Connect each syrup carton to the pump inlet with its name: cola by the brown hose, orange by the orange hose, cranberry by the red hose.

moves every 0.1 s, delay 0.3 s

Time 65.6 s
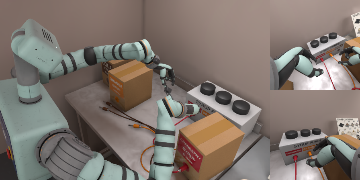C537 R559664427511573567599492492020t513517605i513562605m506537562e515679342 L536646449521589460423490437018t513482605i513439605m505463563e446629486

R517478460500482499500t500487500i500513500 L480511497510496517500
R521480458499483500500t500483500i500517500e503482476 L483512497509495516500
R524483458498485501500t500484500i500516500e504481484 L485513497509494515500
R526487458497486501500e506480490 L486515497509492514500
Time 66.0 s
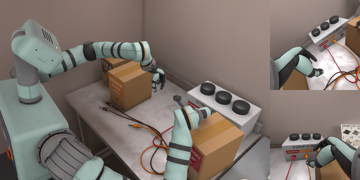C537 R563655411495572569598489519023t513515605i513564605m506537562e517672324 L525651448499596473428481433018t513482605i513439605m505463563e447622485

R527491459496486501500e508479496 L487516498509491513500
R529498461495487501500e510478502 L489518498510490513500
R529504463494488501500e512477507 L490520498510490512500
R525511470493490500500 L491522498510489510500
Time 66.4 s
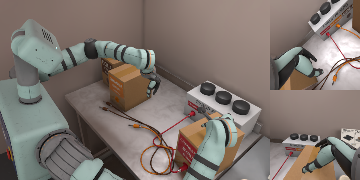C537 R574648392478574564590491542052t513496605i513584605m506537562e519664315 L518658447479597486440476424018t513482605i513439605m505463563e450616478

R519515478493493500500 L493523498510488509500
R511518487494495500500 L494523498510488509500
R504518495495496500500 L494526499510488508500
R500511499 L495530499510488507500
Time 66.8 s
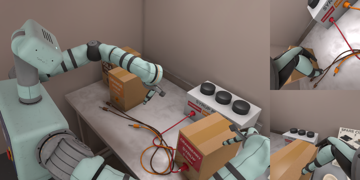C537 R586651376466578553581496558054t513495605i513585605m506537562e523655316 L514668447464593495457479412018t513482605i513439605m505463563e455615468

L496531499510488507500
L496529500509489506500
L496525500507491504500
L496519500505494502500
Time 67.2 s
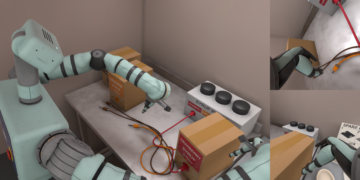C537 R590658372462581545577501564053t513495605i513585605m506537562e525653319 L512680446452588501477488403018t513482605i513439605m505463563e461620455

L495514500504497501500
R498498500 L495508500
L497502500501499500500
L497500500
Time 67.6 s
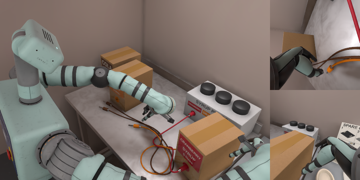C537 R590658372462581545577501563053t513495605i513585605m506537562e525653319 L511692446445584503492498400018t513482605i513439605m505463563e463633442

hold
hold
hold
hold
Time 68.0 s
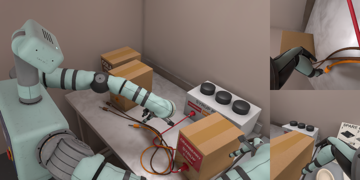C537 R590658372462581545577501563053t513495605i513585605m506537562e525653319 L510694446444583503494500400018t513482605i513439605m505463563e463636439

hold
R498498501 L496497501
hold
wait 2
L494501499500505497500t500498500i500502500e499497516
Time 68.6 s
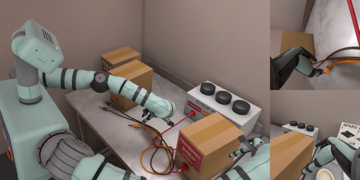C537 R590658372462581545577501563053t513495605i513585605m506537562e525653319 L510694446445583504494500400018t513482605i513439605m505463563e463635440

L492503498499509495500
R497497501 L491503499498511494500
L491503499498511493500
L492503498498510493500
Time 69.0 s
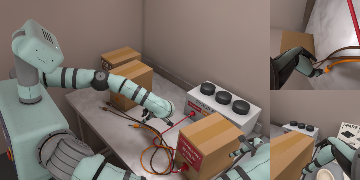C537 R590658372462581545577501563053t513495605i513585605m506537562e525653319 L509695446446584505491500400018t513482605i513440605m505463563e463634444

L492504498499509494500
L492510500499506497500
L491516502
L492516502500500500500
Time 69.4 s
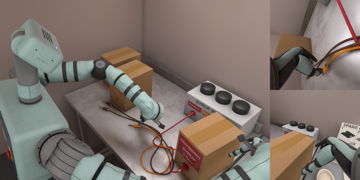C537 R589658372462581545577501563053t513495605i513585605m506537562e524653319 L507697446456589511474500403015t513480605i513441605m505463563e461630456

L493512502
L495508502
R498498500 L496504501
L497501500
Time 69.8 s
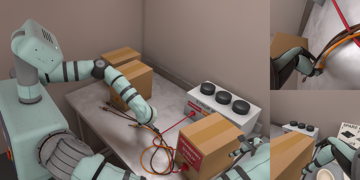C537 R590658372462581545577501563053t513495605i513585605m506537562e524653319 L504704446459590513469500405015t513480605i513441605m505463563e460632460

hold
Lt500496500i500503500
Lt500494500i500506500
hold
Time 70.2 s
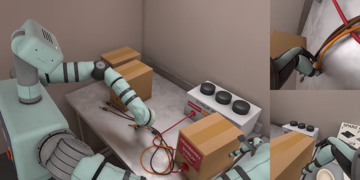C537 R590658372462581545577501563053t513495605i513585605m506537562e524653319 L503706446459590513469500405015t513480605i513441605m505463563e460634460

Lt500494500i501506500
Lt500495500i501506500
Lt500497499i500503499
Lt500493497i500507497m500500498
